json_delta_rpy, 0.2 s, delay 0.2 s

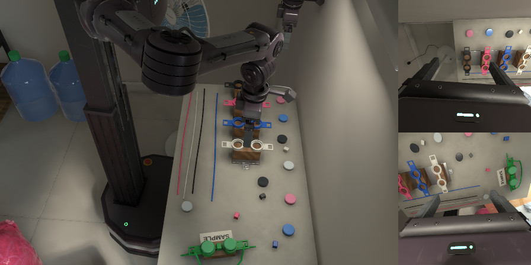R 432 -212 294, 0 0 -100, -1 -100 0, 110. L 516 243 299, -1 1 -100, 0 -100 -1, 110. Base. Camera 425 -903 1057, -13 64 -76, 98 19 -1

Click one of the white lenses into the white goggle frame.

{"right": {"position": {"x": 0.1, "y": 0.0, "z": -17.3}}, "left": {"position": {"x": 0.0, "y": -0.1, "z": -17.4}}}
